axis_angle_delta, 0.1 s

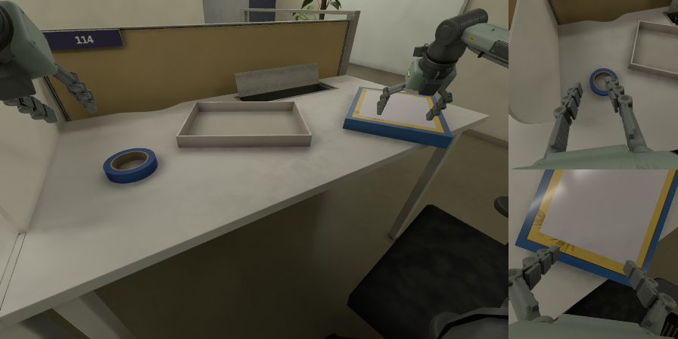R 472 -713 64, 30 -31 -90, -73 -69 0, 116. L 587 56 190, 71 -10 -70, -3 -99 11, 46. Camera 145 -42 318, 71 -39 -59, -48 -88 0

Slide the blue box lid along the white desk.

right position: 0.1 -0.4 -0.2; rotation: -0.46 0.12 -0.88 1.0
left position: 1.4 -0.2 -3.4; rotation: 0.12 0.47 0.88 8.6
